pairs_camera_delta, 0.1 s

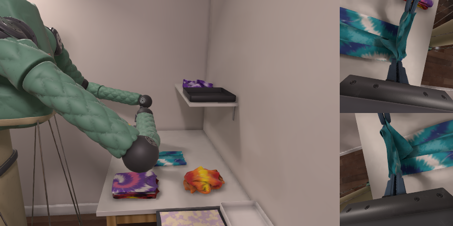R -162 178 1380, -15 78 60, 99 9 13, 4. L -173 133 1529, -8 99 -11, -99 -9 -13, 4. Base. Camera 1472, 2 -96 -27

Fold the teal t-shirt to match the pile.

R: position x=+31 y=-6 z=+2 rotation rx=-0.2 ry=-0.5 rz=+1.5 grip=-2 | L: position x=+30 y=-5 z=+1 rotation rx=+0.0 ry=-0.3 rz=+1.6 grip=-2 | base forward=+0 left=+0 turn_left=+0.0
